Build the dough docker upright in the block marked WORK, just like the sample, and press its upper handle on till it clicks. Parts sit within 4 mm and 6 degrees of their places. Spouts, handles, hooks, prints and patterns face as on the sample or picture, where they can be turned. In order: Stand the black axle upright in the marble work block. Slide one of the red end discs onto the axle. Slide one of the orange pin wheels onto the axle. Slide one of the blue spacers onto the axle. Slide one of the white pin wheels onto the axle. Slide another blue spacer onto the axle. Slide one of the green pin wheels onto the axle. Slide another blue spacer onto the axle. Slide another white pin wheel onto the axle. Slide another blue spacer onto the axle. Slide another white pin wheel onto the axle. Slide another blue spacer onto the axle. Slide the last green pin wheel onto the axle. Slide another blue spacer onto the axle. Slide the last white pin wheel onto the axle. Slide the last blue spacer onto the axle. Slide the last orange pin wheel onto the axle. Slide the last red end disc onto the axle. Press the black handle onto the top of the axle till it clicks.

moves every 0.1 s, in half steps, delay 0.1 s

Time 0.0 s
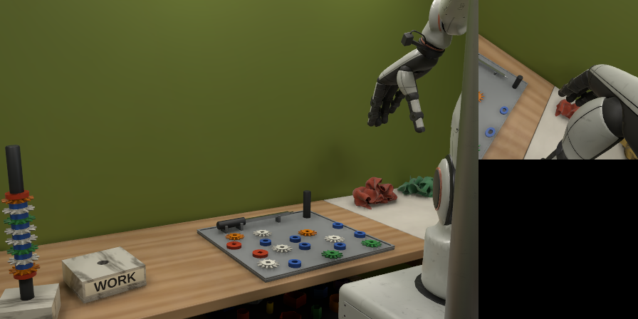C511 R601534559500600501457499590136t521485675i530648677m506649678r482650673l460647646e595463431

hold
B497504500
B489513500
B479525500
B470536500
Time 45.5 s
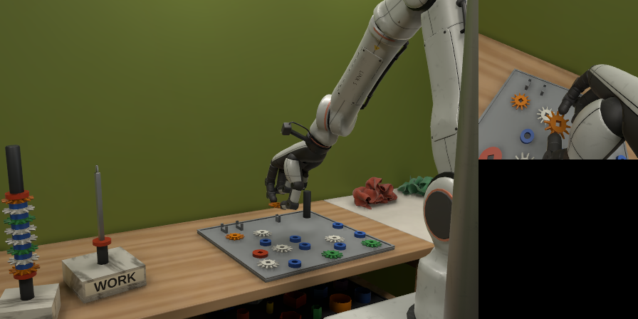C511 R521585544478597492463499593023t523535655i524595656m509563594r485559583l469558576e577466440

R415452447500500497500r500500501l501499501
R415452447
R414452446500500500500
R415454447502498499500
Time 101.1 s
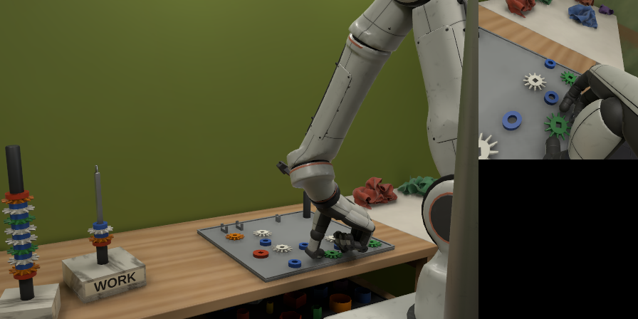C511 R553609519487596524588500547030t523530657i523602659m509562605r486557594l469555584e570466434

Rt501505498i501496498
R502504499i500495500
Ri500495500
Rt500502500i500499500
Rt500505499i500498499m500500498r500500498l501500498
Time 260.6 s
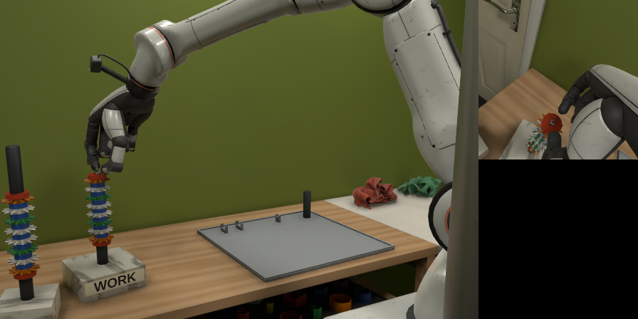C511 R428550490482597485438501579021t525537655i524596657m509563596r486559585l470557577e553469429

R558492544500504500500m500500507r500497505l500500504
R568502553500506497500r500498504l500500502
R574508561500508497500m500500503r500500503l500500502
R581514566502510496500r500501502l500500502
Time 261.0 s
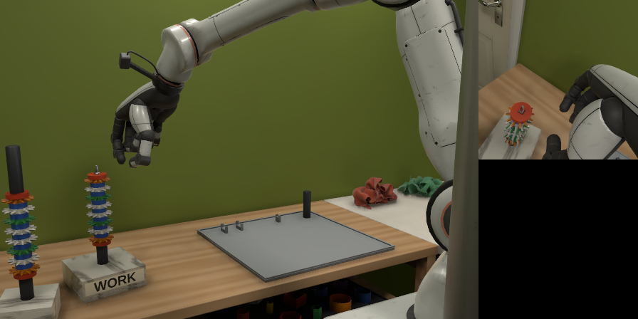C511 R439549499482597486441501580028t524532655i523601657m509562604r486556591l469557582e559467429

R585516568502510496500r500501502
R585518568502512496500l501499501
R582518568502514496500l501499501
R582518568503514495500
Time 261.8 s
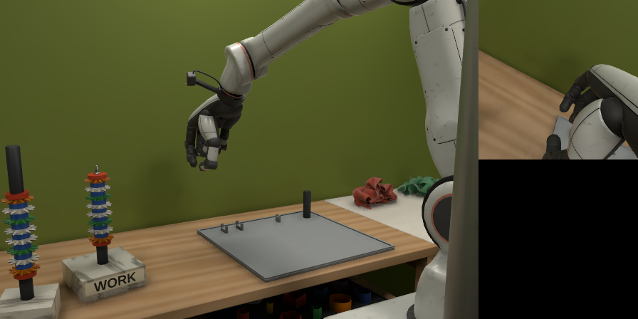C511 R476559531485599491458502591028t524532655i523601657m509562605r486557594l470556584e567466432

R579520568502516493500
R579520568503516495500
R582520568505516493500
R582518568503516495500
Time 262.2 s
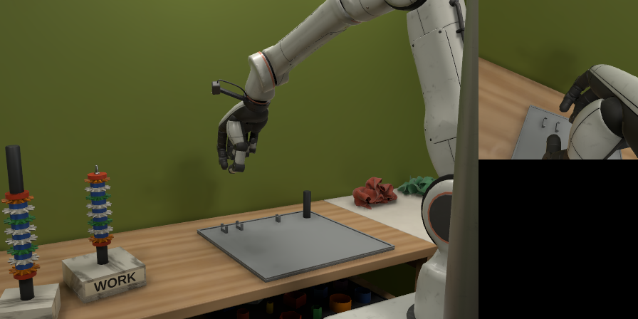C511 R494564547488599494469502595028t524532655i523601657m509562605r486557594l470556584e569467437

R579518568503516495500
R581520571505516493500
R579522568503516495500
R581520566503514495500
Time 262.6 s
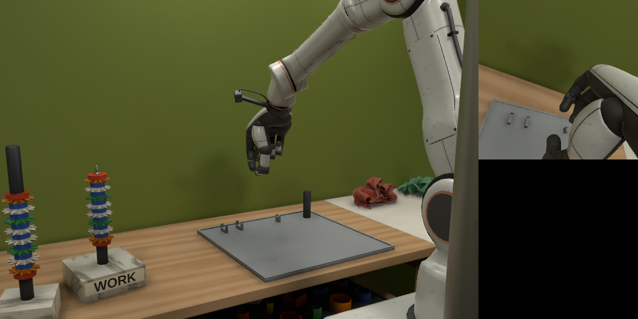C511 R512568562491600497481501598028t524532655i523601657m509562605r486557594l470556584e570469444

R582522568503514495500
R579520568503514495500
R578524566503512495500
R578524566505512496500
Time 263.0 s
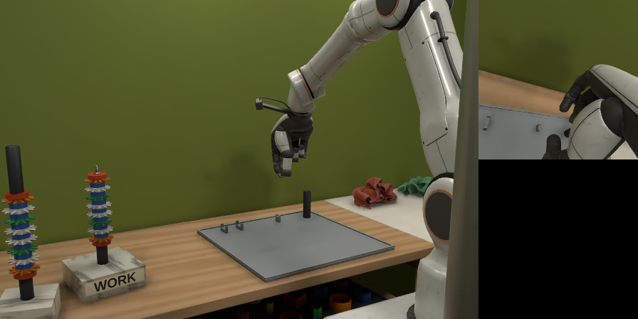C511 R529574577493600498491501600028t524532655i523601657m509562605r486557594l470556584e571472453

R574526564505510496500
R566526558503508498500
R554528546503506498500
R540530535503504498500
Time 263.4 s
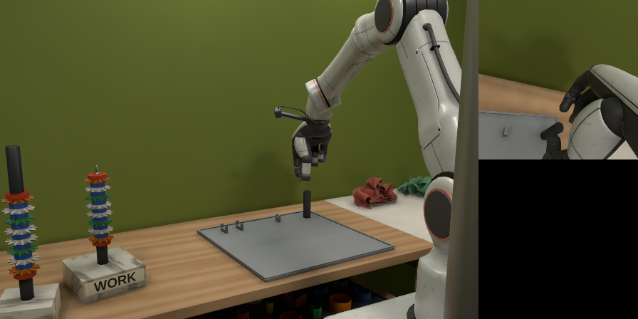C511 R545580591495600499498501600028t524532655i523601657m509562605r486557594l470556584e573478463

R525528521
R510524510
R504514502
hold
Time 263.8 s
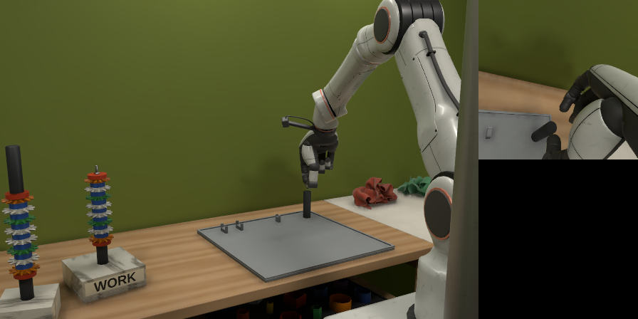C511 R550586595496600500499500600028t524532655i523601657m509562605r486557594l470556584e575482468

hold
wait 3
R499498498
hold
R499498498
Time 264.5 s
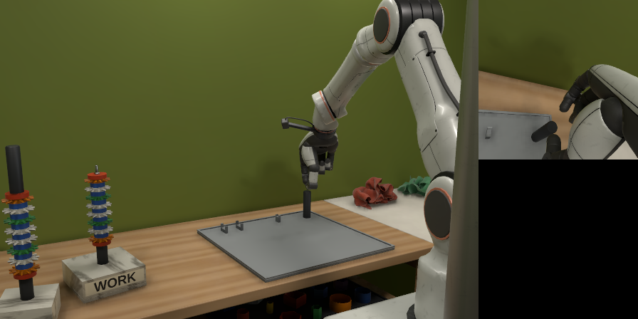C511 R550586595496600501499499600028t524532655i523601657m509562605r486557594l470556584e574482468

hold
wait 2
R500512497t501507500i501496500
R502528496
R502538496t500506500i500496500
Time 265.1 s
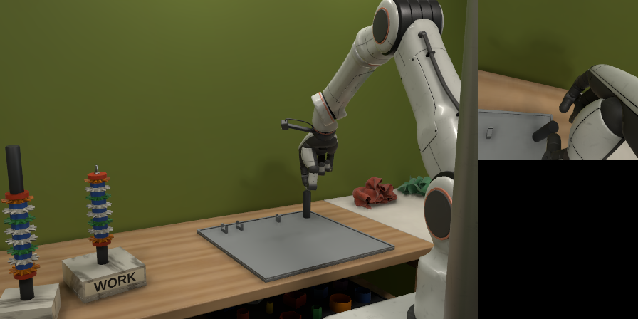C511 R550588595496600501499499600023t524536655i524599657m509562605r486557594l470556584e574482469

R502536499i501494500
R502526499
R500516497t500501500i501494500
Rt500502500i500494500
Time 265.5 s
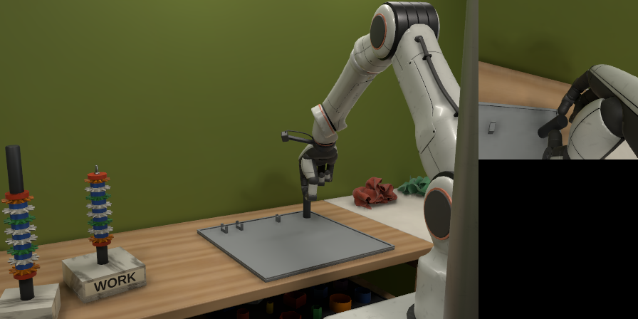C511 R550595595496600500499499600016t524540655i525592657m509562605r486557594l470556584e574484471

Ri500494500
Rt500503500i500494500
R502498499t500503500i501494500
Rt500504500i501494500
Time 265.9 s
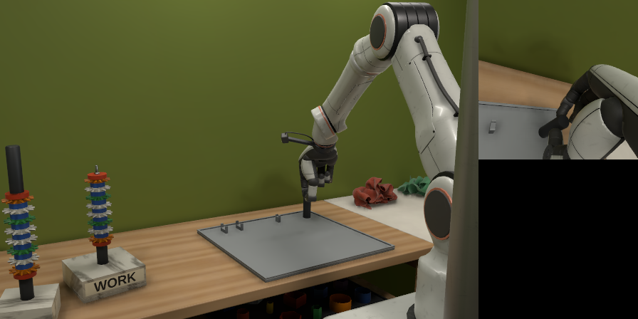C511 R550596595496600501499499600009t524543655i525585657m509562605r486557594l470556584e574484471

Rt500501499i500498498
Rt501505497i501495496m500500497r500500497l500500498
Rt501509495i501491494m500499495r500500496l501500496
R499490498t501510496i502491496m500500495r500500496l501501496
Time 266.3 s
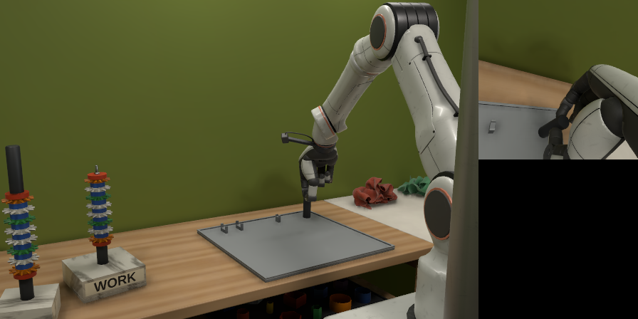C511 R550596595496600501499499600007t524544654i525583656m509562603r486557592l470556583e574484471

R499480498t501510497i502490496m500500495r500500496l501501496
R502468499m500500496r500500496l501501497
R502462499m500500496r499501496l500501497
R502464499m500500496r499501496l500501497
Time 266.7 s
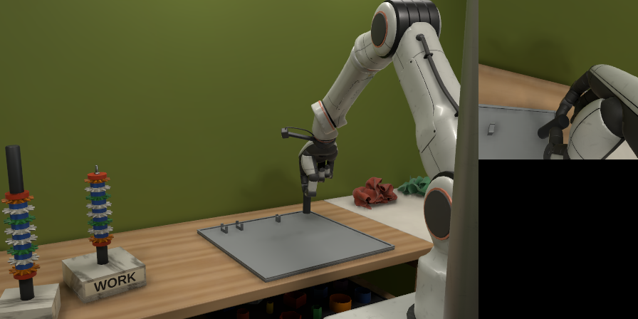C511 R550591595496600501499499600006t524545654i526583657m509561597r486557587l470557578e574483470

R499472498m500500496r500501496l500501497
R500486497m500500496r500501496l500501497
R502494499
Rm500502498r499502498l500501498
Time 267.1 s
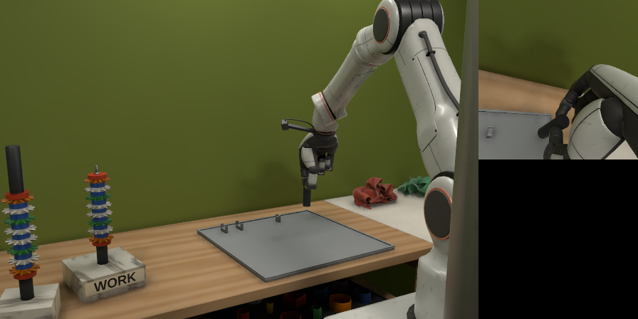C511 R550587595496600501499499600006t524545654i526583657m509562591r486558582l469559574e574482468

hold
R498498497m500502498r500502499
R489494489
R475490479500498500500
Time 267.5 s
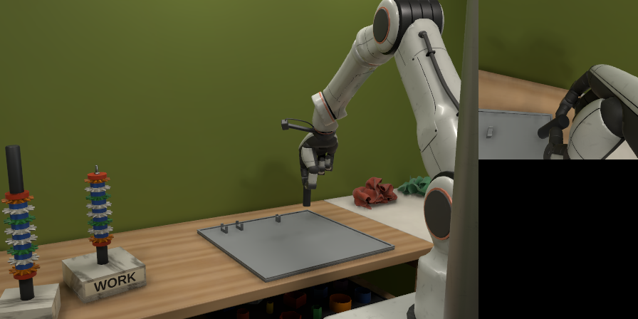C511 R549587595496600501499499600007t524545654i526583657m509564589r486560580l469559573e574482468

R462488469500496500500
R451492460500494500500
R439496449500490500500
R430496441500488500500
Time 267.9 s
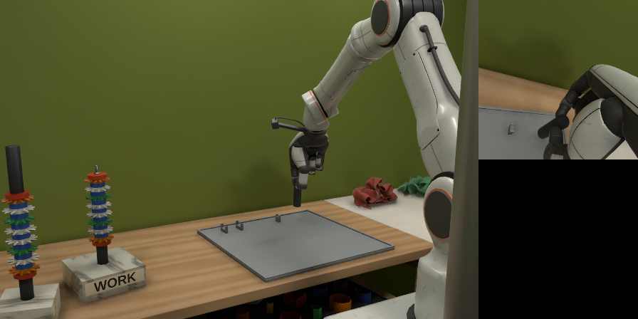C511 R540585588496600501495499600007t524545654i526583657m509564589r486560580l469559573e572479464

R425496437500486500500
R422496434499486498500
R418498432497484500500
R418498432498482501500
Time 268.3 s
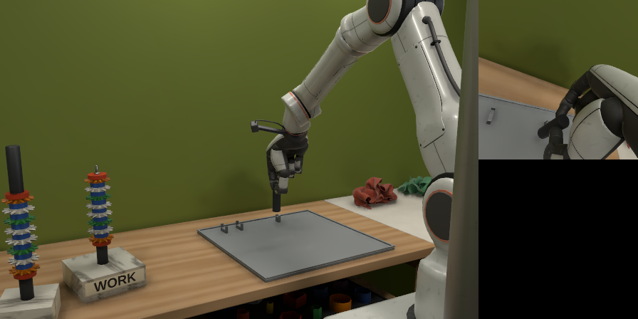C511 R523585574497600501485499599007t524545654i526583657m509564589r486560580l469559573e568475456

R419498434498480501500
R419496434498480501500
R419498434498480501500
R418498432498480501500
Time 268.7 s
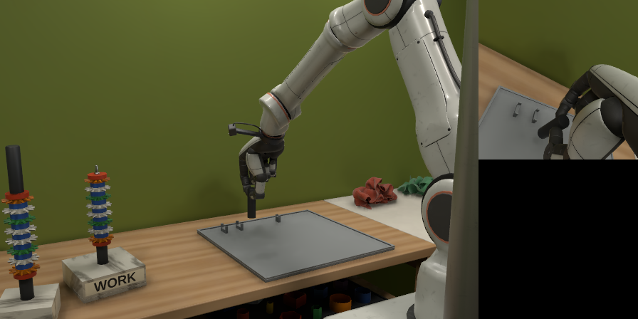C511 R505585559497600500470499596007t524545654i526583657m509564589r486560580l469559573e565472450

R421496432498478501500
R421494432498478501500
R421490435498478501500
R417484433498478501500
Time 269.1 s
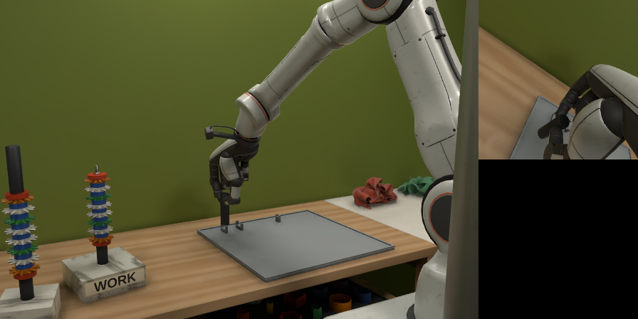C511 R487584545498600500456499590007t524545654i526583657m509564589r486560580l469559573e562471445

R419478434498478501500
R422472434498478501500
R424466436497478502500
R427456440498478504500
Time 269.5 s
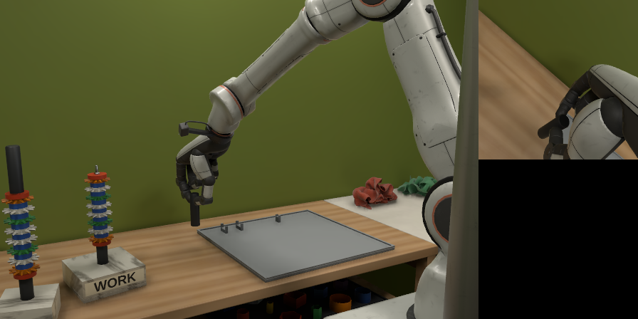C511 R471580532498600500443499582007t524545654i526583657m509564589r486560580l469559573e558470440

R433446444500478503500
R434436445498478501500
R439428449498480501500
R442422452498480501500
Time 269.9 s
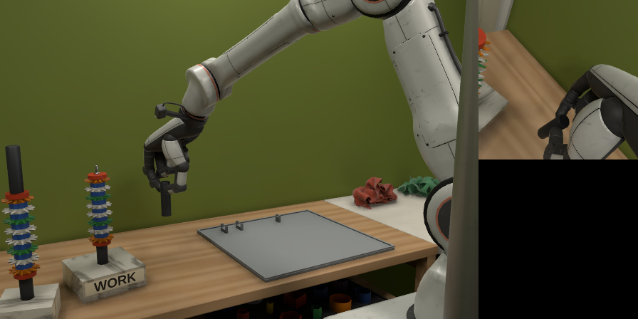C511 R453568518498600499429499570007t524545654i526583657m509564589r486560580l469559573e557469437

R447416455498482501500
R451414457498482501500
R455412459498484501500
R456412461498486501500
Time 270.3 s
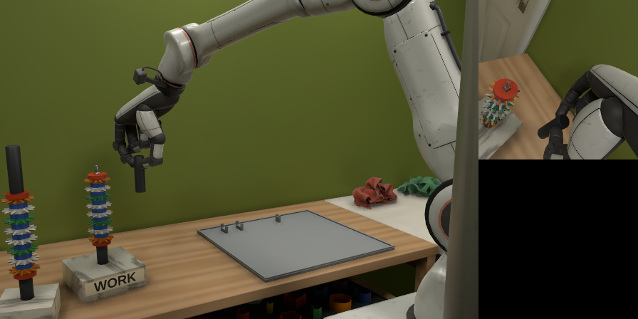C511 R442550508499600499420499560007t524545654i526583657m509564589r486560580l469559573e556469434

R460420463498488501500
R462430461498488501500
R467446462498492501500
R474464464498494501500
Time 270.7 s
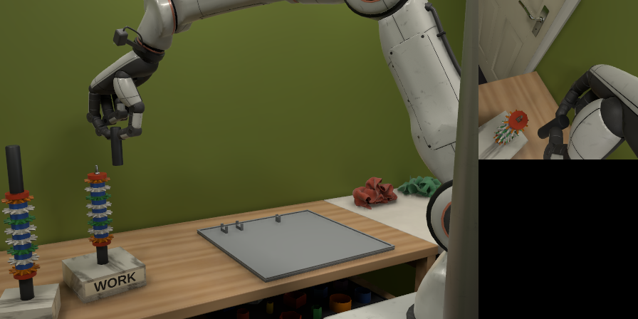C511 R433535500499600499415499553007t524545654i526583657m509564589r486560580l469559573e553470433

R481482469
R485494474
R493498485
hold
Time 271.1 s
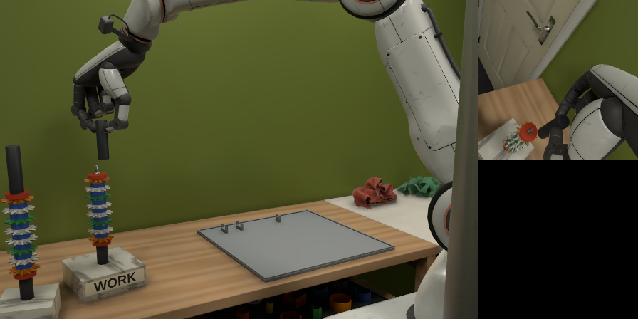C511 R428531493498600499414499551007t524545654i526583657m509564589r486560580l469559573e551471432

hold
hold
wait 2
R504498499t502510497r499501499
R507498499
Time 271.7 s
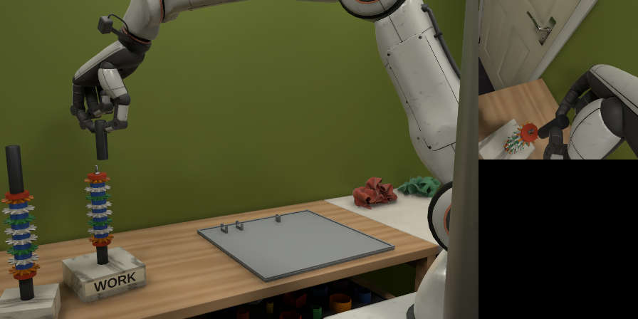C511 R428531493498600498414499551007t524545654i526583657m509564589r486560580l469559573e551471432

hold
hold
hold
R497498490
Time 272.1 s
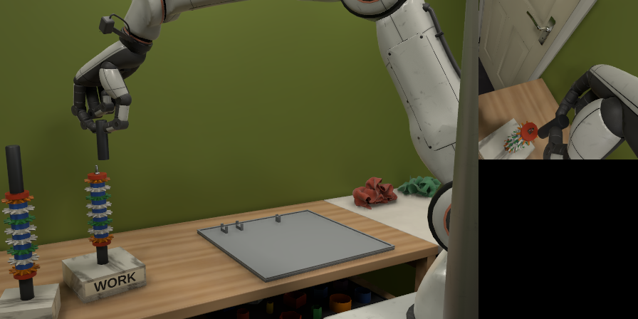C511 R428531493498600498414499551007t525545654i526583657m509564589r485561580l469559572e551470431

R492498481
R491500476
R494502479
R497502490
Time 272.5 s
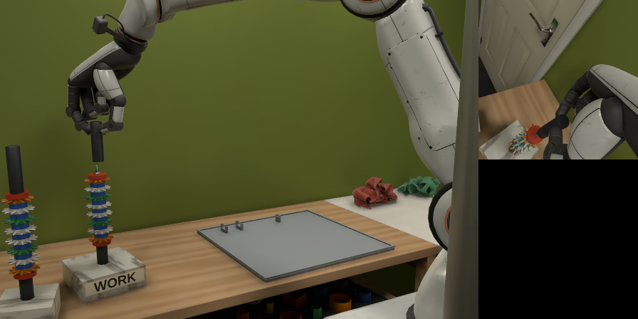C511 R426531490498600498414499551007t525545654i526583657m509564589r485561580l469559572e551470431

R500504497
R501506502
R501506502
R503508500
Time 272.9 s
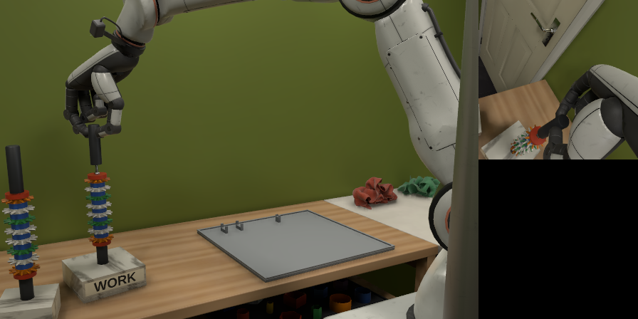C511 R425533489498600498414499551007t525545654i526583657m509564589r485561580l469559572e550470430

R504508499
hold
hold
hold
hold
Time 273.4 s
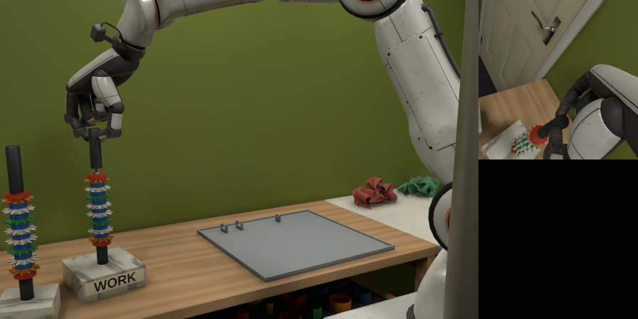C511 R426535489498600498414499551007t525545654i526583657m509564589r485561580l469559572e550470431

R502500499t502515494i502484492m500500501
R503502498t503519492i504481489
R503504498i504480489
R504504499t503521491i503479488
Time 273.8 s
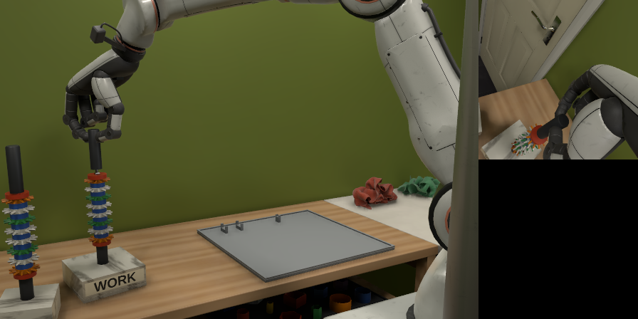C511 R426535489498600498414499551006t525546654i531583657m509564590r485561580l469559572e550470430

R503506500i497479487m500500499
R503508500t504516494i499482490r500501499l500500499
R503508498t503515494i503484492
R503508498
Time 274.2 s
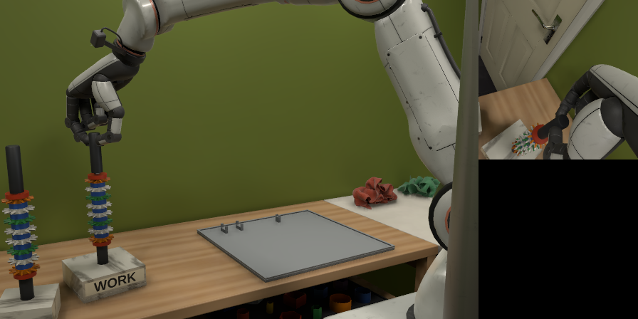C511 R425537489498600498414499551007t525545654i525583657m509564589r486561579l469559572e550471431

R503512498t502517493i503483491l501500500
R503516500t502519492i504481489
R504518499t502521491i504479488
R504520499
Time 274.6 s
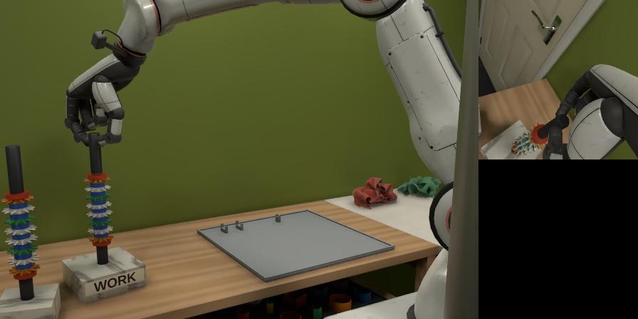C511 R425537489497600499414498551007t526545654i526583657m509564589r486562579l469559572e550470430

hold
Ri500479488
hold
hold
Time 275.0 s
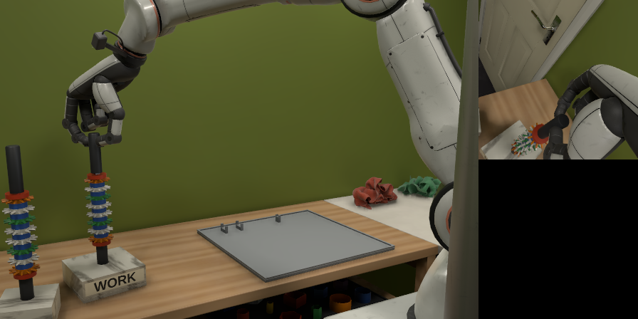C511 R425537489497600499414498551007t524545654i526583656m509564589r486562579l469559572e550470430

hold
hold
R504510499
R504504499
R504498499
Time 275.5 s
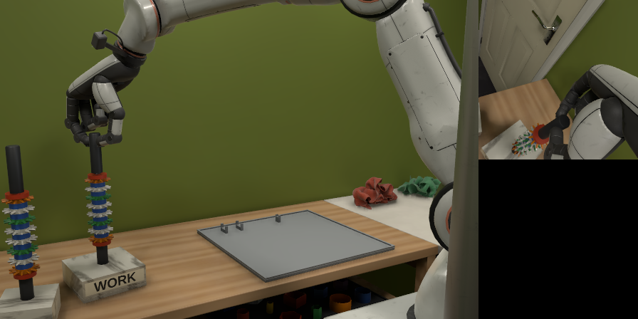C511 R425537489497600499414498551007t524545654i525583657m509564589r486562579l469559572e550470430

R504492499499500498500
R503488500
R503484500
hold
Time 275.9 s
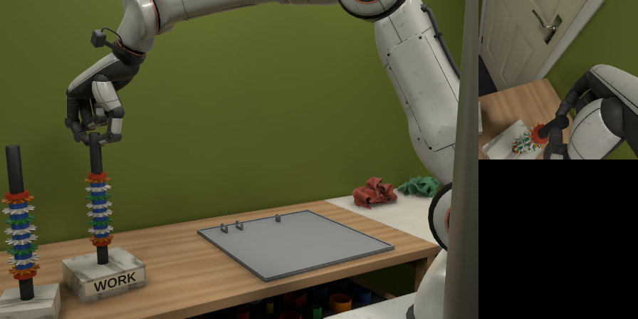C511 R425537489498600498414499551007t525545654i525583657m509564589r486562579l469559572e550471431

hold
hold
R503498498500504500500
R503500498500508500500
R503502498
